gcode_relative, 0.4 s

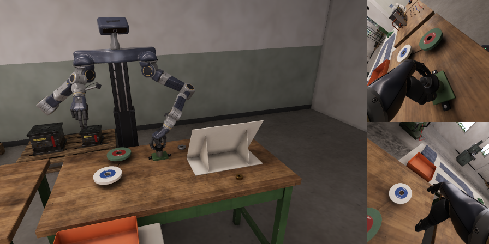R 473 -192 319, -1 0 -100, 100 -1 -1, 96, tips 15 -11 123, 24 103 125, 6 105 125, -10 40 66, -21 39 60. L 411 196 78, 0 0 -100, -11 99 0, 50, tips 15 -14 124, 24 -79 125, 6 -79 125, -10 -43 56, -22 -41 51. Base. Camera 1738 47 782, -90 21 -38, 24 97 -3

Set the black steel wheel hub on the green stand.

T1 G91 G1 X6.6 Y0.1 Z-13.2 A-0.1 B2.6 C-5.3 S58.9
T1 M100 (thumb) 0.0 16.0 0.3
T1 M100 (index) -0.1 -15.2 0.1
T1 M100 (middle) 0.0 -14.8 0.0
T2 G91 G1 X-0.1 Y0.1 Z13.8 A0.0 B0.0 C0.0 S58.7
T2 M100 (thumb) -1.8 22.5 2.1
T2 M100 (index) 1.2 -14.0 1.1
T2 M100 (middle) 0.0 -13.0 1.4
